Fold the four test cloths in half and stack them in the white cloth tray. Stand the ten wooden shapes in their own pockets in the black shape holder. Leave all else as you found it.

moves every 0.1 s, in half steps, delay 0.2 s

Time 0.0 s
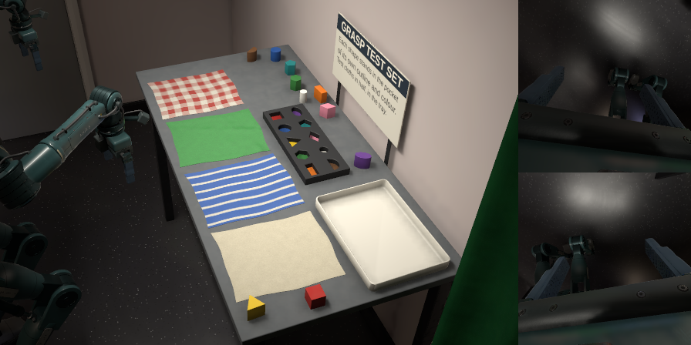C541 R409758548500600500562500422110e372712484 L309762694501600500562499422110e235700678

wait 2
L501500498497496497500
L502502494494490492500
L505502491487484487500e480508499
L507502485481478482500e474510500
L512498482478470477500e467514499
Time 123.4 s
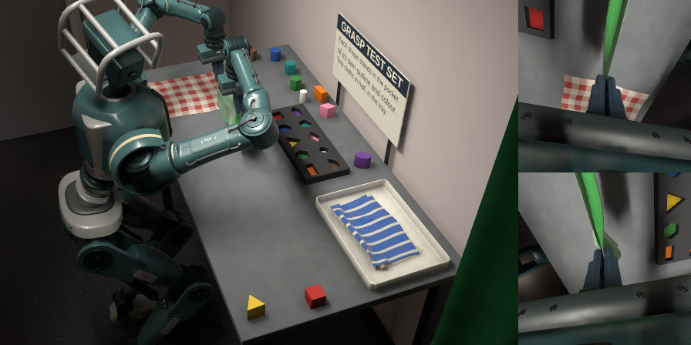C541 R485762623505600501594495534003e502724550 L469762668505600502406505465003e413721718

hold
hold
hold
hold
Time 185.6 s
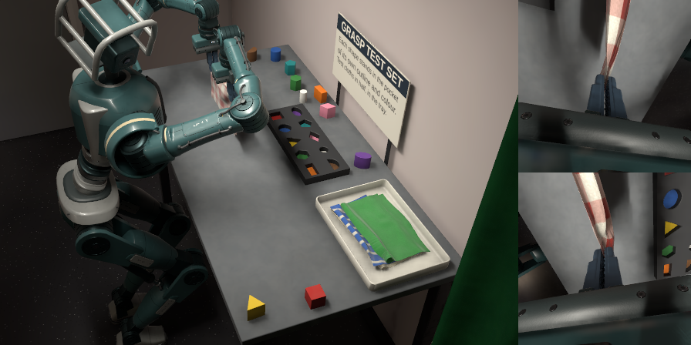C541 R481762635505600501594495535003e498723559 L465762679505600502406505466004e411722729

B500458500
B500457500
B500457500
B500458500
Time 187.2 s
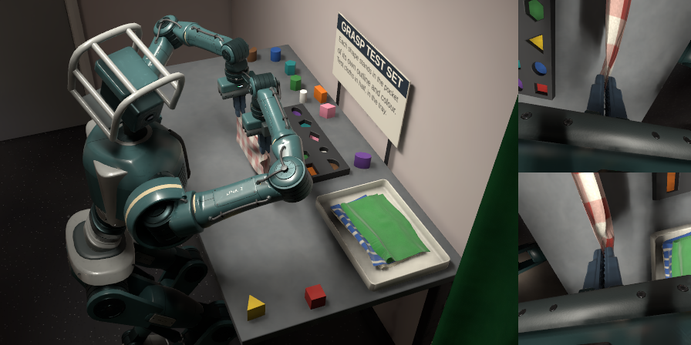C541 R505762571505600501594495535003e521723496 L489762616505600502406505466004e434722666

B500469500
B500471500
B500473500
B500474500
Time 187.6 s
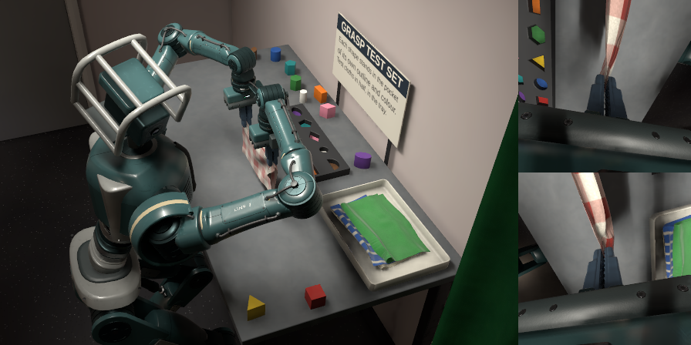C541 R510762559505600501594495535003e526723484 L493762603505600502406505466004e439722654

B500476500
B500478500
B500481500
R499500502 B500482500
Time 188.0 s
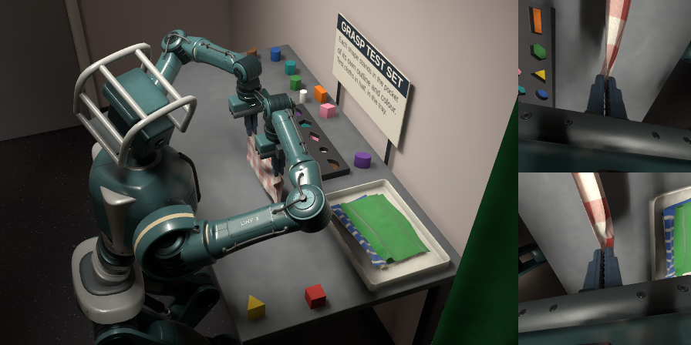C541 R514762549505600502594495535003e529723475 L497762593505600502406505466004e443722644

B500484500
B500487500
B500490500
B500492500
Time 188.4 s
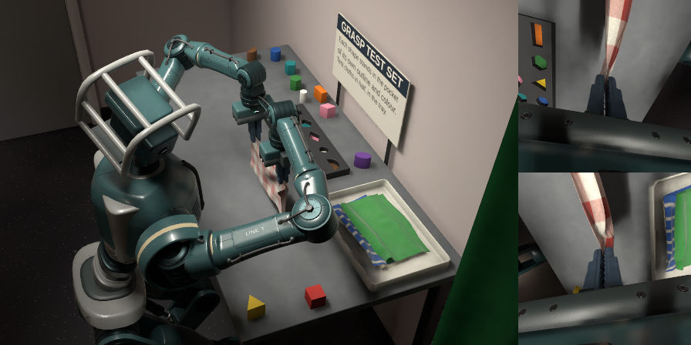C541 R516762542505600502594495535003e532723468 L500762587505600502406505466004e445722638

B500493500
hold
B500498500
hold
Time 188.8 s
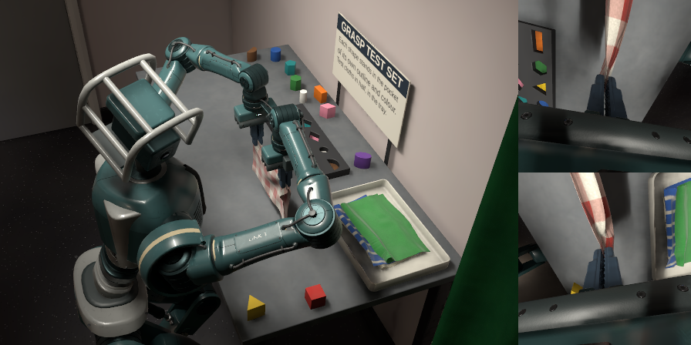C541 R517762539505600502594495535003e533723466 L501762584505600502406505466004e446722635

hold
hold
hold
hold
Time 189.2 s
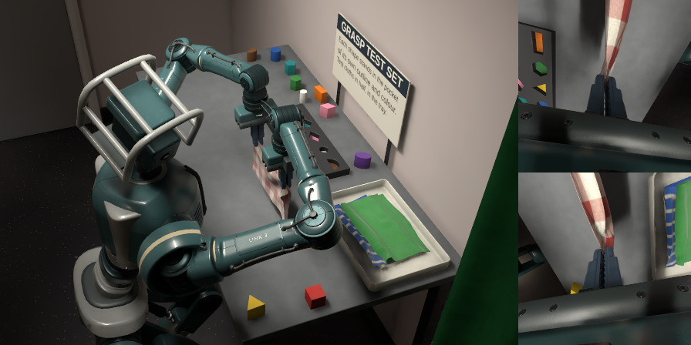C541 R517762539505600501594495535003e533723466 L501762584505600502406505466004e446722635

hold
R507500498501500498500 L507500498501500498500
R517500496501500496500 L517500496501500496500
R530500491502500494500 L530500491502500494500
R540500489504500493500 L540498489504500493500
R553498486503500490500 L553498486503500490500
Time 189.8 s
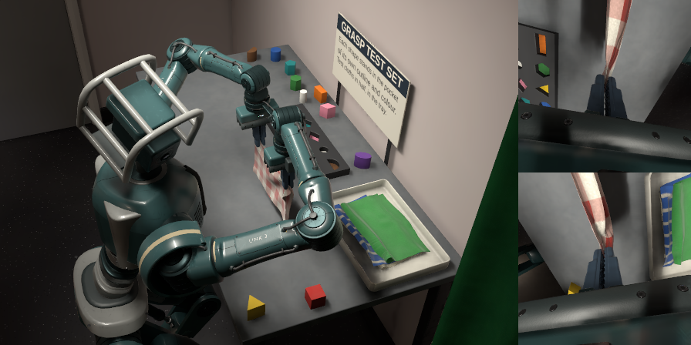C541 R520762538508600502593492535003e533723464 L504762583507600503406508466004e448721634

R564498482505500488500 L564498485505500488500
R573498480504502485500 L572498482504500485500
R579500477506502484500 L579498480506500484500e542486467
R580498478506500484500 L582498479506500484500
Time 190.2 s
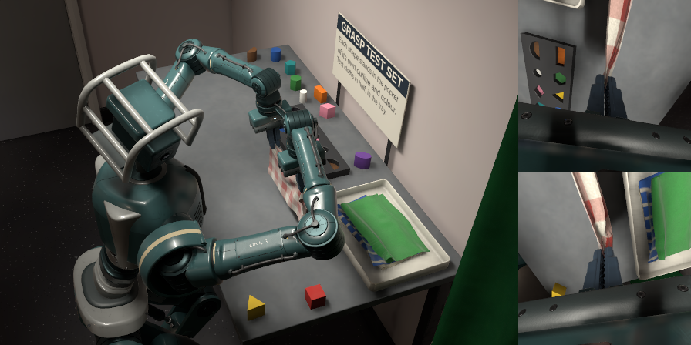C541 R533762535516599506593483534003e534725458 L517762580515599506407516466004e456720629

R582498476506500484500 L582496479506500484500
R582498476506500484500e498506467 L582498479506500484500
R580498478506500484500e497502472 L581498481507500482500
R582496479506500484500 L581498481507500482500
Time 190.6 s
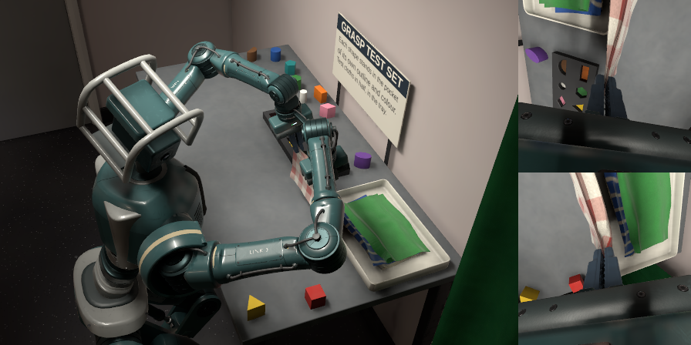C541 R550761531526596510590472533003e534726452 L534761575526596510410528467004e465718622

R581498481506500484500 L581498484506500484500
R578500484506502484500 L580500488506500484500
R577500488505502481500 L577500491506500484500
R574502491505500481500 L575502494506500484500e528504466
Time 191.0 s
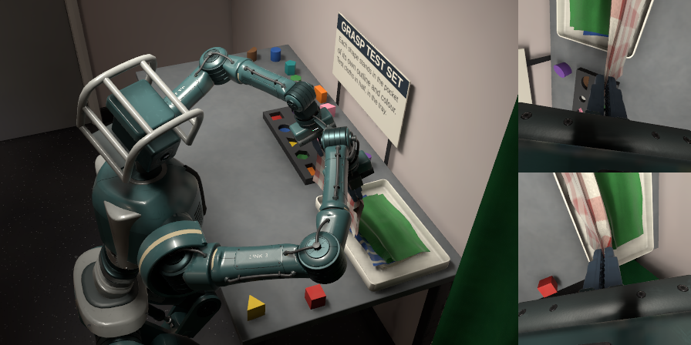C541 R566761528536592514586461532003e534728447 L550760572537592514413539469004e474719614

R572502494506500484500 L572502497506500484500e525502466
R569502498504502485500 L570502500506500484500
R568502499506502484500 L567502503506500484500
R566504502506500484500 L565504507506498484500
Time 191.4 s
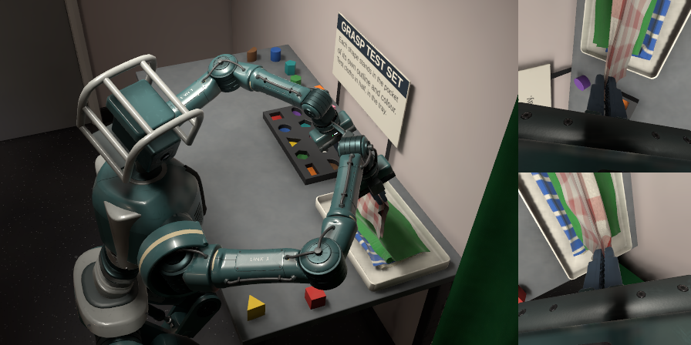C541 R582761527547587517582450530003e534731447 L565761570547587517418550471004e480720606

R566504502504500485500e502506507 L565504507506498484500
R563504505504500485500 L562504510506500487500
R559504507504500485500 L559506513506500487500
R559506507504500485500 L559504513506500487500
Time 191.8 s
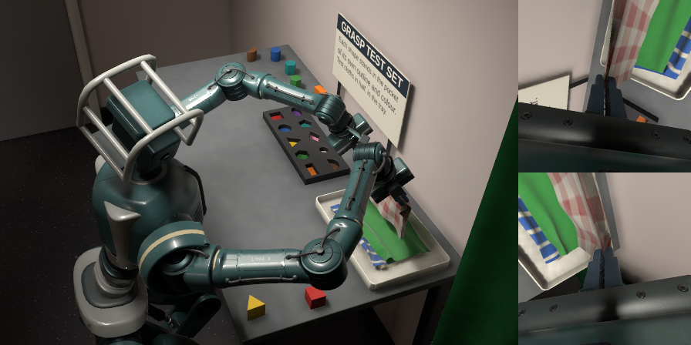C541 R593761528554582520577442528003e535732448 L577761571554582520423558472004e484722602

R559506507504502485500 L559506513504500485500
R559504507504502485500 L559504513504500485500
R559504507504500485500 L559506513506498487500
R559504507506500487500 L559506513506498487500
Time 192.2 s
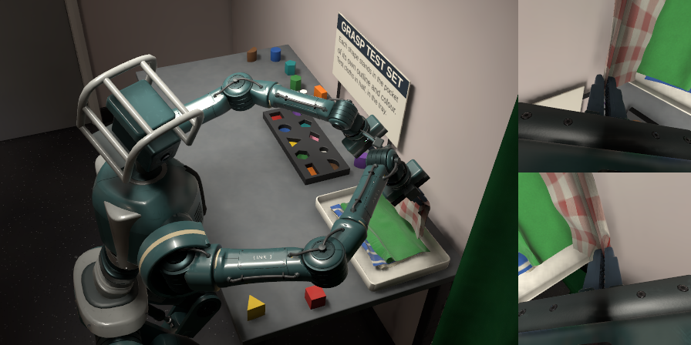C541 R606762530562575522571434526003e536735451 L590762573562575522429566474004e488726596

R556506505506502487500 L555508512506500487500
R543516504503502490500 L541516510503500490500
R527526502 L525526508502498494500e505516481
R511530499 L511532506
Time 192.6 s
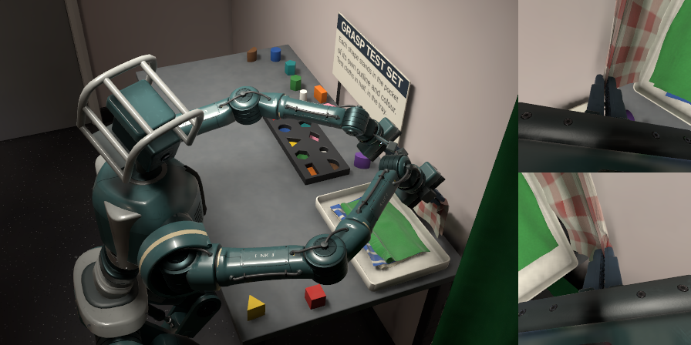C541 R618764532569568525564427523003e537738456 L602764574569569524436573477004e493733586

R498532499 L499532504
R490530497e500504487 L490532502499500502500
R487530494499500502500 L486528501499500504500
R481524492499500504500 L481524498
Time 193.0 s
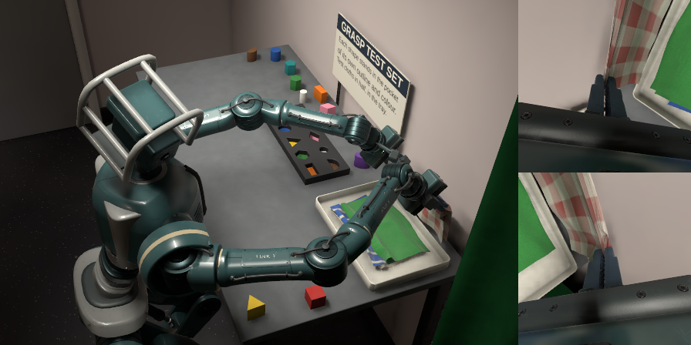C541 R619771532569568525564427523003e537741456 L603770574569568525436573477004e494735586

R476522491496500507500 L475520495498498506500
R474518491496500507500 L473518496498498506500
R472516490499502507500 L471516494496500507500
R472518487499502507500 L472516493498500509500
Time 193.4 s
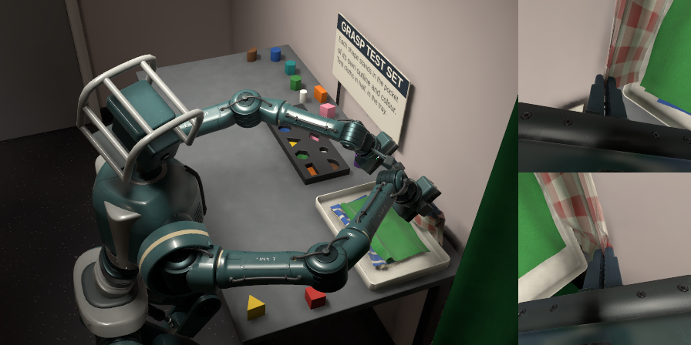C541 R614775531566571524566429525003e537742453 L598775573567570524434571476004e493735590

R470518489498500509500 L471516491
R470518489496500507500 L471516491498498506500
R470516489496500507500 L469516493496500507500
R470518489496502507500 L471516491498500509500e493490512
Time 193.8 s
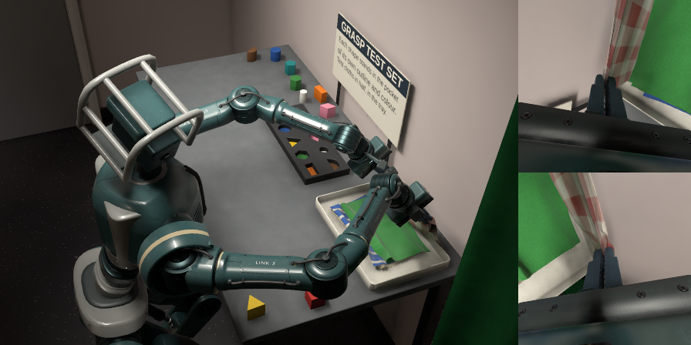C541 R609779528563574523569433526003e537742449 L593779571564574523431568475004e491735594

R469518490498502509500 L471518491499500507500
R469518490498500509500 L471518491499498507500
R470518489498500509500 L471518491496500507500
R470518489496500507500 L471516491496500507500
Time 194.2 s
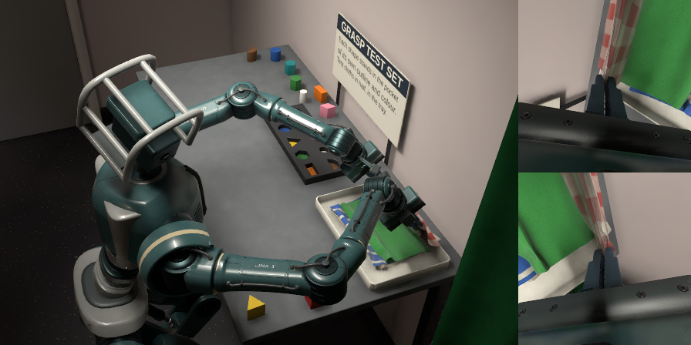C541 R603782526559577522573437527003e536743446 L587782569560577522427564474004e490734596

R469518490496500507500 L471518491498500509500
R470518489496500507500 L470520489498500509500
R472520490498502509500 L470520489496500507500
R471520491498500509500 L471520491496500507500
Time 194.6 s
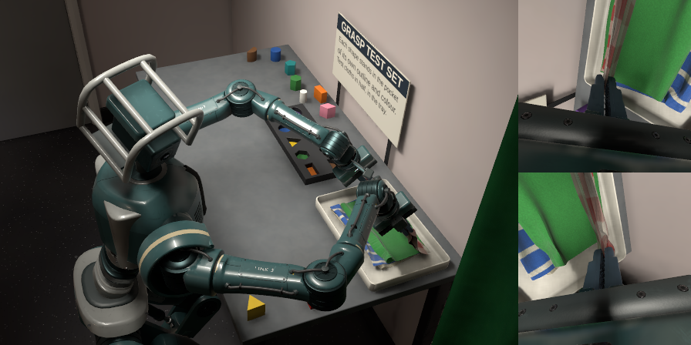C541 R597786524555581520576441528003e536744443 L581786567556581520424559473004e489734599

R472520490498500509500 L472520490497500510500
R473520488496500507500e498498490 L475520490498500509500
R474520491496500507500e498496493 L474520491499500507500
R477520494498500506500 L475520495498500506500
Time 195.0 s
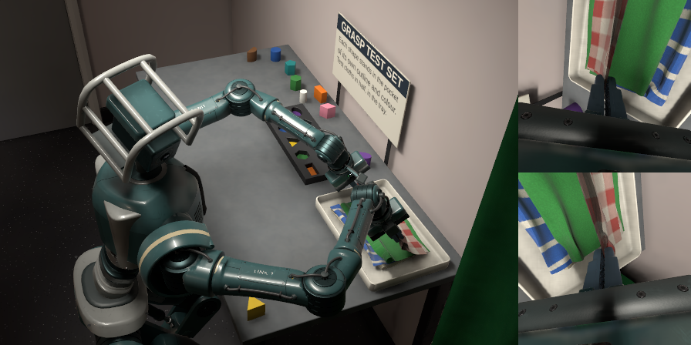C541 R591790521551584519579446529003e535745440 L575790565551584518421554471004e488735601

R478522492499500504500 L478522492
R481522492 L481522492499500504500
R482522493499500502500 L481522492e499500502
R485520496 L484518494e499498502
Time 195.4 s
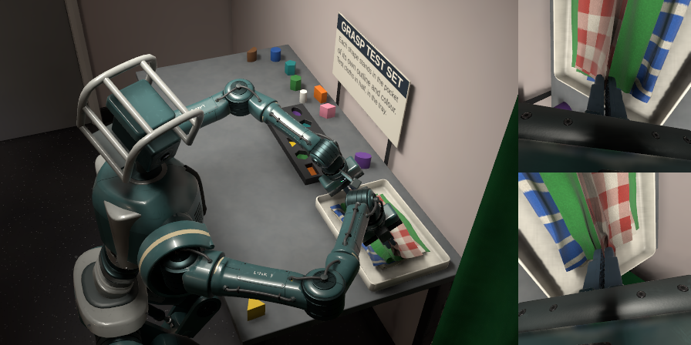C541 R586795520548586518581449529003e535746438 L570795563548586517419551471004e488736602

R488516495499500502500 L488514495
R493508496 L494508498
L497504500
hold
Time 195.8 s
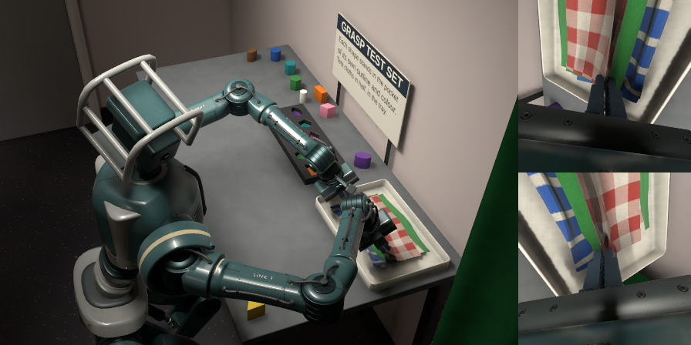C541 R584798519547586517581449530003e534747437 L568798562547586517419551471004e488736603

L500500500499498502500
hold
L500500500500500500500
hold
hold
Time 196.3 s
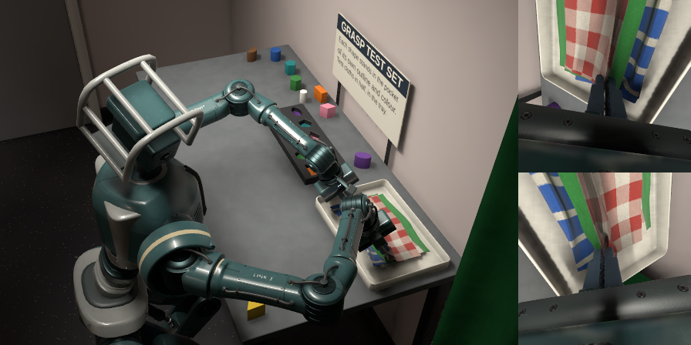C541 R584798519547586517581450530003e534747437 L568798562547587517419550470004e488736603

hold
R500500500499500502510 L500498500500500500509
R498500499500500503523 L498498499500500500522
R497498500 L498498499
L498498499
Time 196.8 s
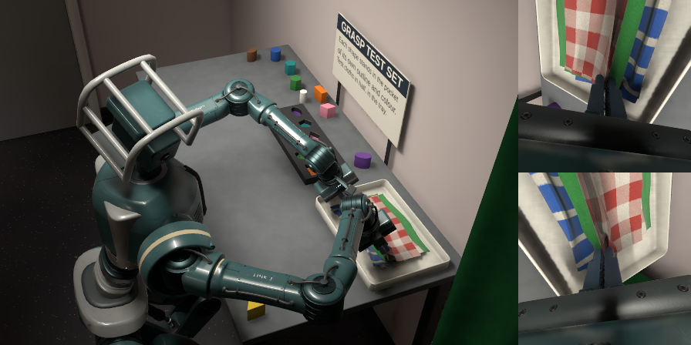C541 R584798519547587517581450530010e534747437 L568798562547586517419550470004e488736603

hold
hold
hold
hold
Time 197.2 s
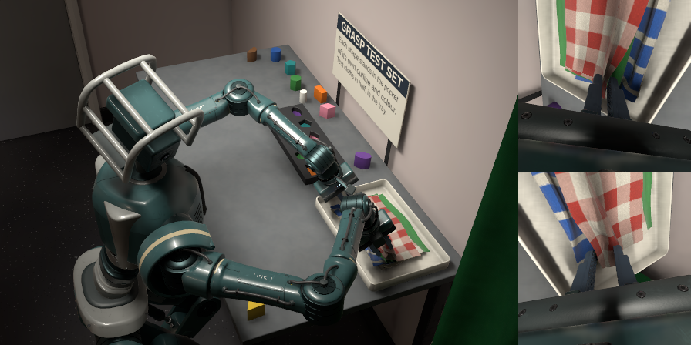C541 R583798519546587517582451530026e534747437 L568797562547586517419550470014e488736603

hold
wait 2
R493496496 L493494496
R487490494500500500503 L485490496500500500503
R481486492 L479486493
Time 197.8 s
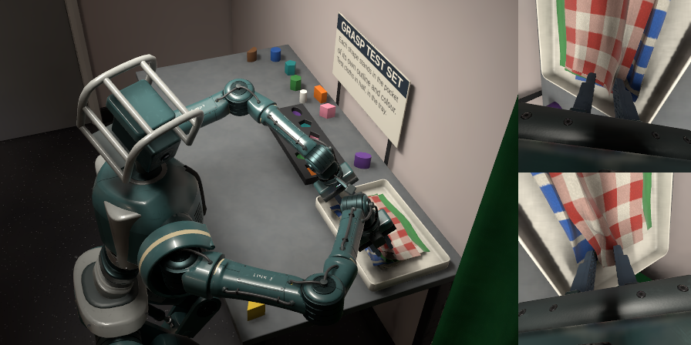C541 R583798519546587517582451530026e534747437 L568797562547587517419550470026e487736603

R478486492500502500503 L478488492
R475484492 L475486490499500502500
R471482491499500502505 L471482491499500504508
R462476487498500506500 L461476491498500506500
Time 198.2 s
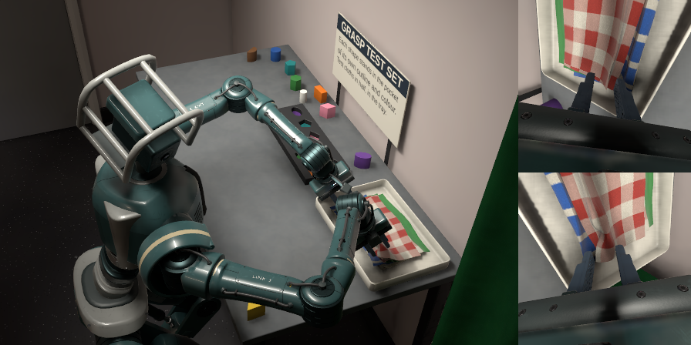C541 R579795517547587517582450529032e533745434 L563795561547586517419550470029e486733605

R453472482496500507508 L451472491498500509507
R443466479495500512500 L441468490496500515500e480472518
R438464478494500516507 L434464492493500518508e479468516
R437462476493500521500 L430462491493500518500
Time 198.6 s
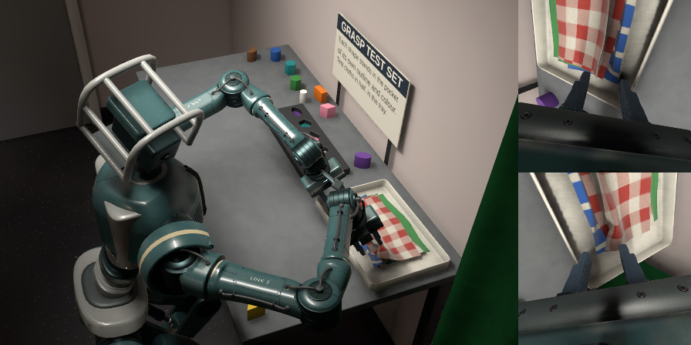C541 R571790514544589515583454530045e531743430 L554790559543589516416546470044e483729608

R435462475493500521506e488472483 L430462491493500518506
R441466477495498519500 L437466492493500518500
R448470481494500516500 L445470494494500516500
R462478487495500512500 L458478497497500513500
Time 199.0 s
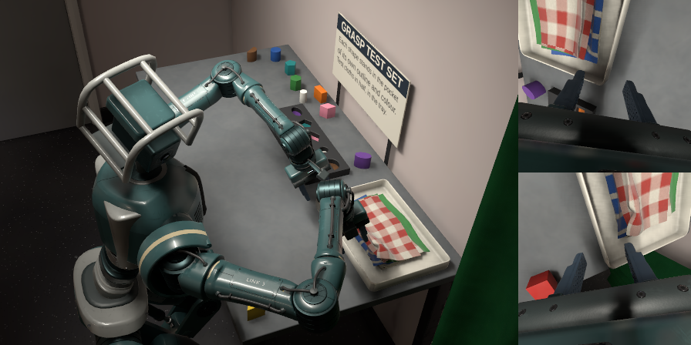C541 R558782508532594511589466532058e529738427 L540782557532594511412534468058e478724612

R474484491498500509500 L471486497498500509500
L486494499
R497498497499500502503 L496498499499500502503
hold
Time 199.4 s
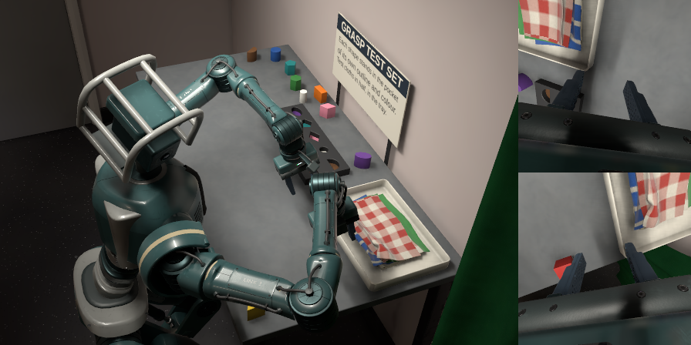C541 R550778505525596509591474533058e528736425 L532778556524597509409526467058e476723613

R500500500500500500500
hold
hold
R496502492500500503500
R493502484498498506500
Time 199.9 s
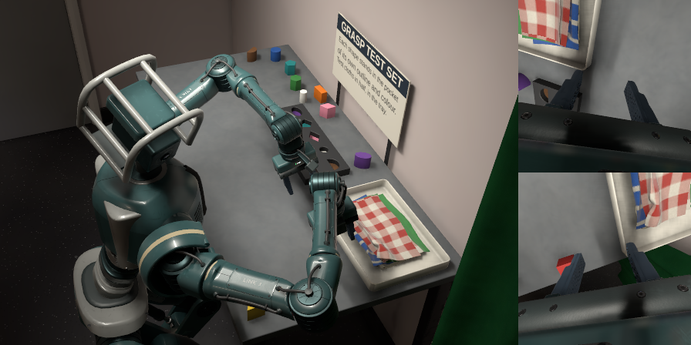C541 R550778505525597509591474533061e528736426 L532778556524597508409525467061e476723614

R484502472497498510500
R479502462496498515503
R474504450493496518500
R472506446493496518500
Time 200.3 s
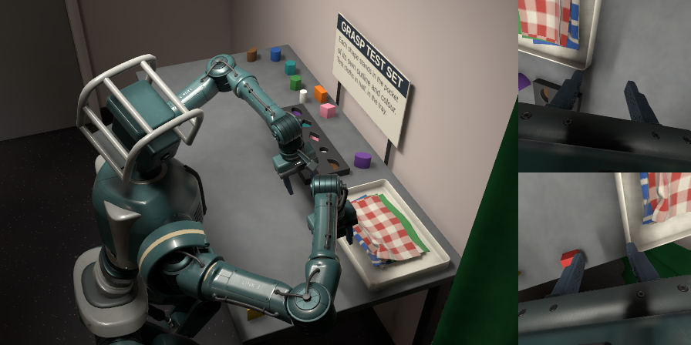C541 R548778500518598507592481534061e526737422 L532778556524597508409525467061e476723614

R471512447495496519500
R471520450496498517500
R475530458494498513500
R478532467495500509500
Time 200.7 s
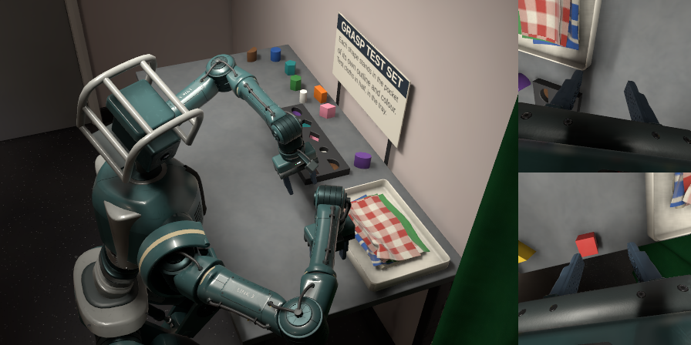C541 R542781489505600503593494537064e522740414 L532778556524597508409525467061e476723614

R487528479498500506500
R490518487499500504500
R495510493
hold
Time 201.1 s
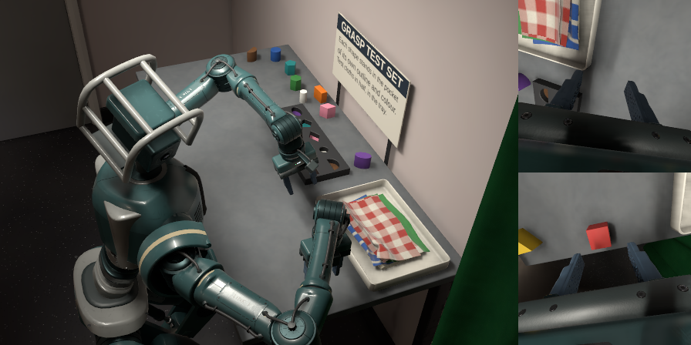C541 R539786484500600501593499538064e519743410 L532778556524597508409525467061e476723614

hold
hold
R497508500
R496518502500502500495
R494532501
